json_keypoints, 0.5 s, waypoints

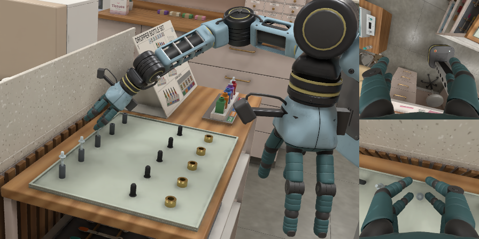R 678 -300 952, 64 -7 -77, -11 -99 0, 23, tips 19 -20 131, 19 20 131, -19 20 131, -19 -20 131. L 358 404 1162, 0 0 -100, 0 -100 0, 112, tips 19 66 131, 19 -66 131, -19 -66 131, -19 66 131. Base. Camera 564 903 1459, -10 -92 -38, -99 6 10
{"right": {"points": [601.7, -292.2, 1043.9, 680.8, -278.7, 952.0, 676.1, -321.9, 951.9], "thumb": [18.6, -20.1, 130.7], "index": [18.6, 19.6, 131.2], "middle": [-18.6, 19.8, 130.9], "ring": [-18.6, -19.6, 131.2]}, "left": {"points": [358.1, 403.9, 1281.8, 357.9, 338.1, 1161.8, 357.8, 469.8, 1161.8], "thumb": [18.6, 66.1, 131.1], "index": [18.6, -66.1, 131.0], "middle": [-18.6, -66.1, 131.0], "ring": [-18.6, 66.1, 131.0]}, "base": [0.0, 0.0, 0.000]}

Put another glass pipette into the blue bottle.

{"right": {"points": [600.3, -294.2, 1042.8, 679.4, -280.7, 950.9, 674.9, -323.8, 950.9], "thumb": [18.6, -20.0, 130.8], "index": [18.6, 19.5, 131.3], "middle": [-18.6, 19.1, 131.1], "ring": [-18.6, -18.9, 131.4]}, "left": {"points": [357.7, 403.9, 1281.9, 357.4, 338.2, 1161.8, 357.3, 469.9, 1161.9]}, "base": [0.0, 0.1, 0.000]}
